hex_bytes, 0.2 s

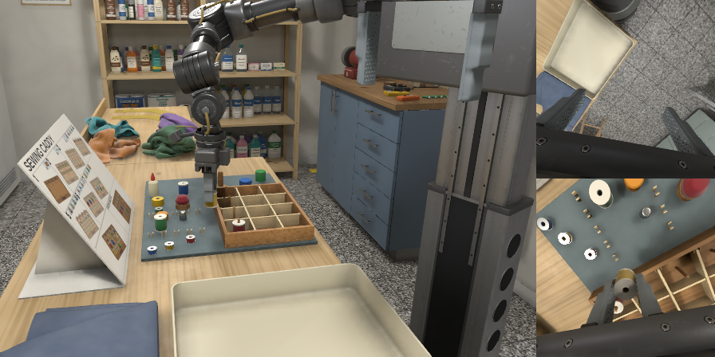R -132 400 1009, -1 100 0, 8 1 100, 29. L 144 58 458, 0 100 0, 60 0 -80, 110. Base. Camera 505, 0 34 94, 100 -1 0

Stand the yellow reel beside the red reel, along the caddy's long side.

69C8E88017FB7F28D9FFF800800800800800800000800800800
